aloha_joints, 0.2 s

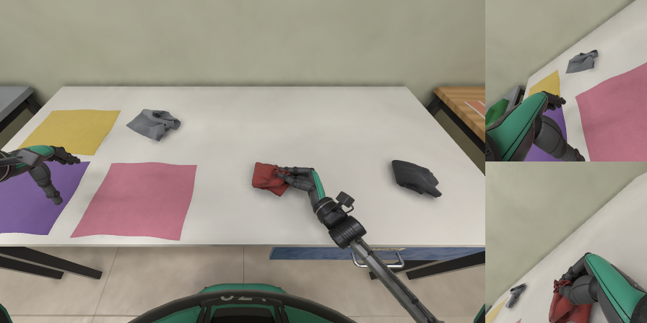R joints -16 30 -17 107 -10 4 114, 443 -118 865, 45 87 -18, 89 -46 0, 0, tips 14 39 125, 22 53 126, 1 52 126, -13 47 122, -28 49 109. L joints -29 48 35 126 47 -69 18, 375 438 938, 0 -1 -100, -98 -18 0, 96, tips 15 12 123, 21 -106 124, 4 -106 125, -12 -107 122, -28 -105 102. Torso joints 310. Base. Head 0 49. Camera 104 0 1359, 61 0 -79, 0 -100 0
[-0.514, 0.829, 0.613, 2.192, 0.826, -1.209, 0.315, 1.00, 0.015, 0.012, 0.123, 0.021, -0.106, 0.124, 0.004, -0.106, 0.125, -0.012, -0.107, 0.122, -0.028, -0.105, 0.102, -0.284, 0.517, -0.296, 1.865, -0.176, 0.069, 1.997, 0.00, 0.014, 0.039, 0.125, 0.022, 0.053, 0.126, 0.001, 0.052, 0.126, -0.013, 0.047, 0.122, -0.028, 0.049, 0.109, 0.310, 0.000, 0.000, 0.000, 0.001, 0.850]

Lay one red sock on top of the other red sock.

[-0.514, 0.830, 0.613, 2.191, 0.826, -1.209, 0.315, 1.00, 0.015, 0.012, 0.124, 0.021, -0.106, 0.124, 0.004, -0.106, 0.126, -0.012, -0.107, 0.121, -0.028, -0.105, 0.102, -0.283, 0.517, -0.296, 1.865, -0.176, 0.069, 1.997, 0.00, 0.016, 0.037, 0.122, 0.021, 0.063, 0.126, 0.003, 0.066, 0.125, -0.014, 0.070, 0.124, -0.030, 0.069, 0.111, 0.310, 0.000, 0.000, 0.000, 0.001, 0.850]
